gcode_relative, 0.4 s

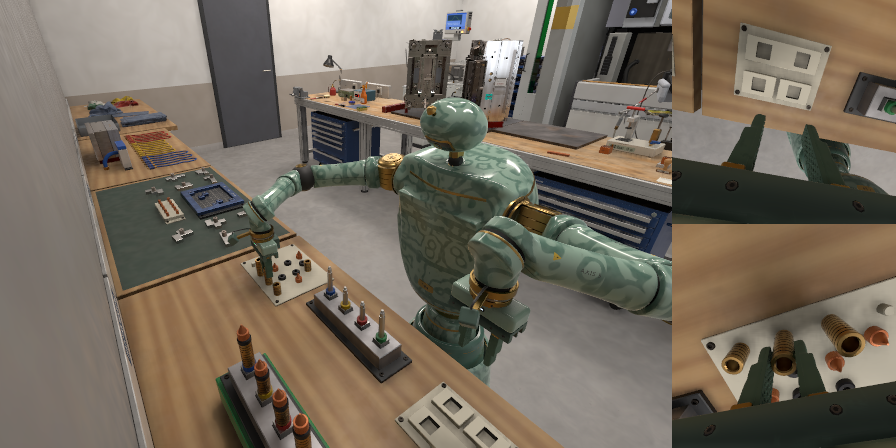R 543 -301 48, 1 1 -100, -8 -100 -1, 23. L 424 339 209, 0 -1 -100, 1 -100 1, 40. Base. Camera 865 565 700, -49 -73 -48, -82 57 -2

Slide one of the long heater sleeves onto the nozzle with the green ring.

T1 G91 G1 X-7.8 Y30.9 Z64.2 A0.0 B0.0 C0.0 S0.3
